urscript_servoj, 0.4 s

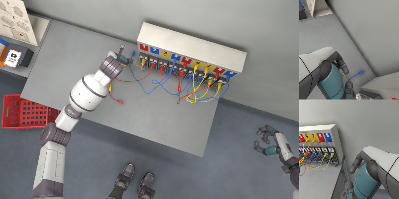R joints 39 71 -35 97 99 -49 19, 651 -403 262, -9 59 -80, 100 5 -7, 13, tips 24 35 133, 26 82 135, 9 55 93. L joints 39 34 -22 93 24 -92 117, 771 354 162, 43 -42 -80, -8 -90 43, 13, tips 24 -35 133, 26 -82 135, 9 -54 93. Torso joints 566. Base. Camera 463 57 1286, 14 7 -99, 43 -90 -1
servoj([0.6854, 1.2363, -0.6150, 1.6909, 1.7239, -0.8572, 0.3309]) # right
rq_move(227) # right
set_thumb([0.024, 0.035, 0.133]) # right
set_index([0.026, 0.082, 0.135]) # right
set_middle([0.009, 0.055, 0.093]) # right
servoj([0.6780, 0.6021, -0.3858, 1.6274, 0.4152, -1.6050, 2.0441]) # left
rq_move(227) # left
set_thumb([0.024, -0.035, 0.133]) # left
set_index([0.026, -0.082, 0.135]) # left
set_middle([0.009, -0.054, 0.093]) # left
set_torso([0.566])
set_base([0.000, 0.000, 0.0000])

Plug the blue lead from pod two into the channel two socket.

set_index([0.025, 0.083, 0.135]) # right
set_middle([0.008, 0.054, 0.093]) # right
servoj([0.6457, 0.6354, -0.4859, 1.5348, 0.2249, -1.3053, 1.9278]) # left
set_thumb([0.024, -0.034, 0.133]) # left
set_index([0.026, -0.082, 0.136]) # left
set_base([0.000, 0.000, 0.0002])
